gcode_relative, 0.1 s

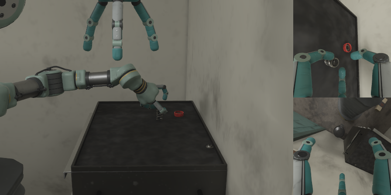R 452 48 385, 0 0 -100, 0 100 0, 142, tips 0 -82 147, 71 41 147, -71 41 147. L 582 701 58, 57 51 -64, 48 43 77, 45, tips 0 31 133, 26 -15 133, -26 -15 133. Camera 492 -645 474, 2 96 -27, 100 -2 0

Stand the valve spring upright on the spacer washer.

T2 G91 G1 X-0.4 Y0.1 Z-3.7
